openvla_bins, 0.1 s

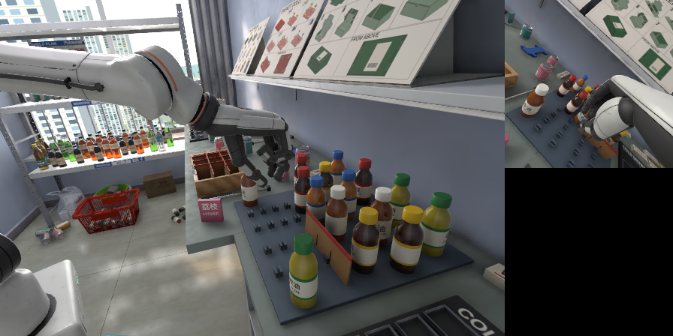R 34 15 533, 33 82 46, 80 -51 33, 13, tips 21 49 176, 33 83 178, 9 83 178, -14 57 94, -30 56 85. Base. Camera 1219, -8 -92 -39

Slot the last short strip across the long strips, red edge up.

140 136 117 131 139 134 24 128 128 128 128 128 128 128 128 128 128 128 128 128 128 128 128 128 128
